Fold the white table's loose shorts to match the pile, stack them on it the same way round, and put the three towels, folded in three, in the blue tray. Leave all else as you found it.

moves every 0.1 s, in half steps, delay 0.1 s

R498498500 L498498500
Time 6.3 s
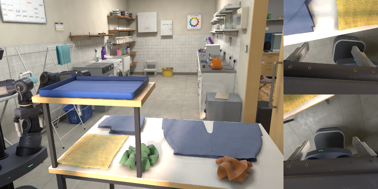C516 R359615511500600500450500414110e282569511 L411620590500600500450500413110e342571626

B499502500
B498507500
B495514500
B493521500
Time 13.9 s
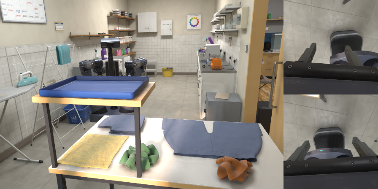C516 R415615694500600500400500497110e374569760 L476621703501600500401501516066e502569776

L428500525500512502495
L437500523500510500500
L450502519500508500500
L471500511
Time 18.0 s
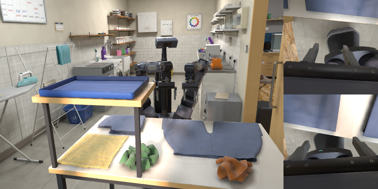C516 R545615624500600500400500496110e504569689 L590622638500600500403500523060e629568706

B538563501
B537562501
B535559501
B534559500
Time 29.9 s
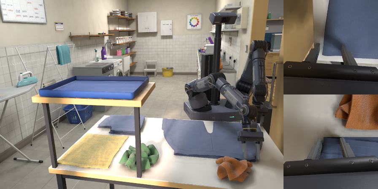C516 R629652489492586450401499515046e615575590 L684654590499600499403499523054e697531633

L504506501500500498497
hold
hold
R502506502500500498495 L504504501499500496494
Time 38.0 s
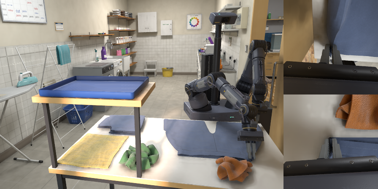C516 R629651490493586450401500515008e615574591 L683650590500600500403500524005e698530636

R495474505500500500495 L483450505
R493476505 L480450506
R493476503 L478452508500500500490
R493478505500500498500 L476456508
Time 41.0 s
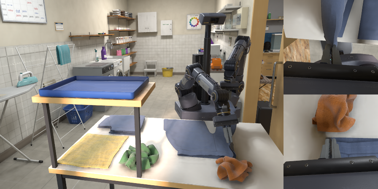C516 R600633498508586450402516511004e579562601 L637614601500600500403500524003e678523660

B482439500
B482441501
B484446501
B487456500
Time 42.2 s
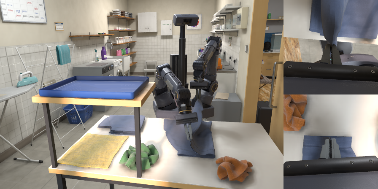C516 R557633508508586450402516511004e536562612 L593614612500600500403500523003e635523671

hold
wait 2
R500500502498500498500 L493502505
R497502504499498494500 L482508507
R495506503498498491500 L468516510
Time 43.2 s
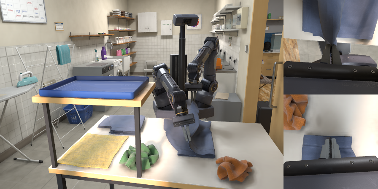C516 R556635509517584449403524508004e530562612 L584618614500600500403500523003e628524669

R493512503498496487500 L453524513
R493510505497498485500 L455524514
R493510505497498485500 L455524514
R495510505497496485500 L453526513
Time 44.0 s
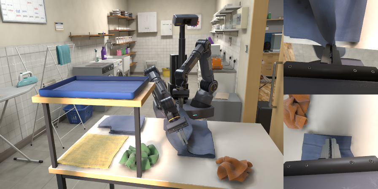C516 R553640509536577447410543502004e515566612 L565630619500600500403500523003e612528664

R495510503496496487500 L459532511
R495510503496496487500 L459534511
R493510505497496485500 L461534511
R493510505497496485500 L461534511
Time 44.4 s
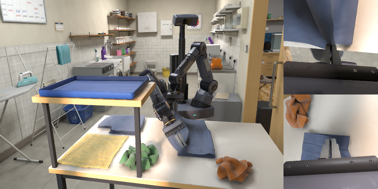C516 R551643510545572447415552499004e508571612 L555637620500600500403500523003e603532662

R493510505497496485500 L462534509
R495510503498496487500 L462534509
R495508503498496487500 L464532509
R497504504498498489500 L472524507
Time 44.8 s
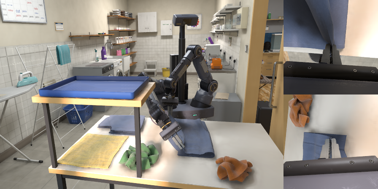C516 R549646510553566447421561496004e501577612 L547645622500600500403500523003e595537660

R497502504497500493500 L483516505
R499500504499500496500 L491508504
hold
hold
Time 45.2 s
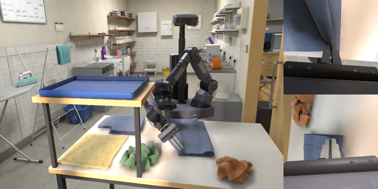C516 R548647511557562447424565494004e497580612 L542649623500600500403500523003e590540660

R502498500
hold
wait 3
R506494501 L508490501
R510490500500500502500 L516480499
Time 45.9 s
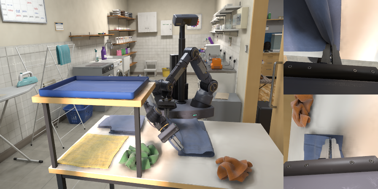C516 R548647510557562447424565494004e497580612 L542649623500600500403500524003e590540660

R519482497499500504500 L527466497
R523476496501500504500 L536456495
R525474497501500504500 L540448493
R527474495501502504500 L542446492
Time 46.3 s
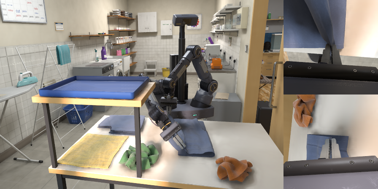C516 R551644510556564447423564495004e500578612 L547642622500600500403500523003e596536661

R527476495501502504500 L542444492e542476516
R527474495 L544446494
R527476495499500504500 L542448494
R530476493501500504500 L544448492
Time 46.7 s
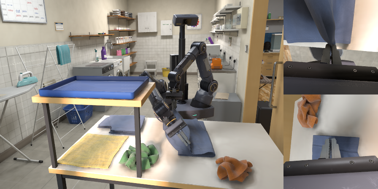C516 R557639509554566447421561496004e506574611 L555631620500600500403500524003e606530664

R529478495501502504500 L547452490
R529480495501502504500 L549454491
R530478493501502506500 L552456492
R530480493500502508500 L555458490
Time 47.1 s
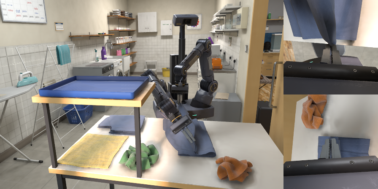C516 R563635507551568447419559497004e513571610 L565621618500600500403500524003e616526667

R530482493500502508500 L555462488
R531484496500502508500 L557464488
R532484494500504510500 L558466486
R532484494500504510500 L558466486
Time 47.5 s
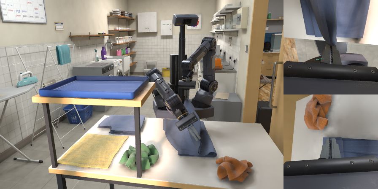C516 R569631506547571447416554499004e521569609 L577613615500600500403500523003e626524670

R532484494500502508500 L558466486
R529486495500502508500 L557468488
R530488493500502508500 L555466488
R532486494500502508500 L557466488
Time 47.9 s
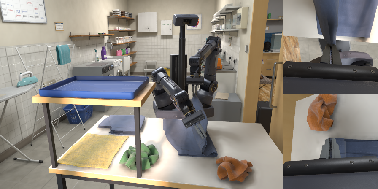C516 R576629504541574447413548501004e529568609 L589606612500600500403500524003e635523672

R532486494500502508500 L556468486
R527486495500502508500 L551470487
R521490496501502506500 L540476493
R514492499501502504500 L527482497
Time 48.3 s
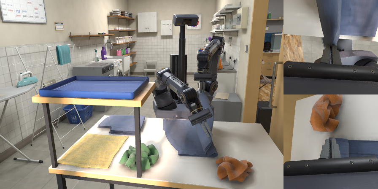C516 R582626502536577447410543502004e538570608 L601599609500600500403500523003e642523674

L513490498
R502498502
hold
hold
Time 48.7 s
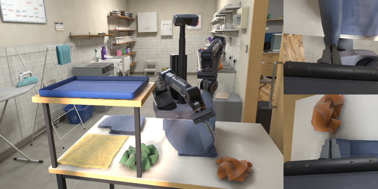C516 R584625502534578447409542503004e541571608 L604597609500600500403500523003e644523675

hold
hold
hold
hold
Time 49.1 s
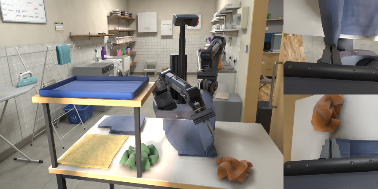C516 R584625502534578447409542503004e541571608 L604597609500600500403500523003e644523675

hold
hold
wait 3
R504492501 L510488500
R508486500 L519480497
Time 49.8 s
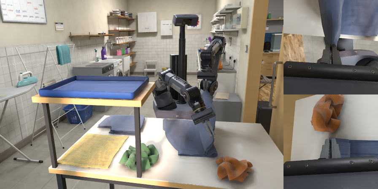C516 R584625502534578447409542503004e541571608 L604597609500600500403500524003e644523675

R511482498 L525474497
R511482498 L523474496
R510482500 L523474496
R510484500 L521478496
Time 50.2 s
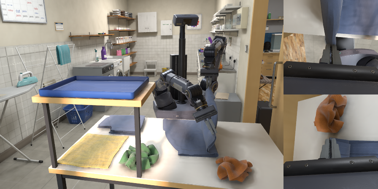C516 R586622501534578447409542503004e543572607 L609592607500600500403500523003e646523676

R506490501 L513484498
hold
L499498504
hold
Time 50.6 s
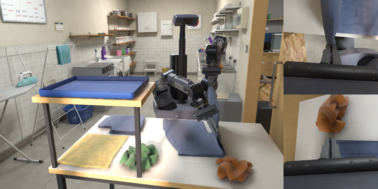C516 R588621501534578447409542503004e544572607 L612589607500600500403500523003e647523677

hold
R495498503 L491500504
R489500504 L480504506
R480504506 L467510512
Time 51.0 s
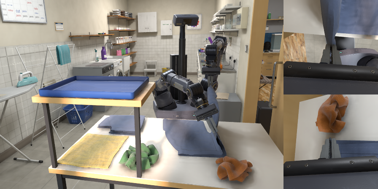C516 R587620501534578447409542503004e544572607 L610590607500600500403500524003e647523677

R476508508 L457516514
R474508509 L448520515
R472510509 L446522516500502500500
R470510509 L446524516e467498494
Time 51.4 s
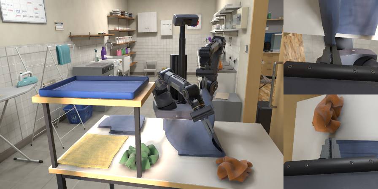C516 R582623502534578447409542503004e540569608 L601594609500600500403500524003e643523675

R471512511 L446526516
R471512511 L446530516
R474512509499498496500 L450532515
R476512508498498491500 L453534513
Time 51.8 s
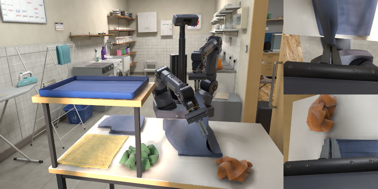C516 R576625504534578447409542503004e535567609 L589600612501600500403501524003e636523673

R474512507498498491500 L453534513
R476514510500498492500 L455536514
R476514510500498492500 L455538514
R476514508500496490500 L455538514
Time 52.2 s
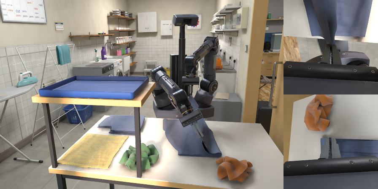C516 R570629505540575447412548501004e527566610 L579608614501600500403500524003e629523671

R478514508498496489500 L455538514
R478516508498498489500 L457540512
R478516508498498491500 L459542513
R480518508500498492500 L461544511
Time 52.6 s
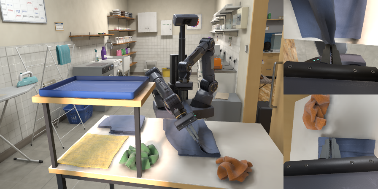C516 R565632506547571447416554499004e519568610 L570617617501600500403501524003e621525668

R480520508500496492500 L463546511
R480520506499498494500 L466548510
R480522506499500496500 L468548510
R482522507 L472550509
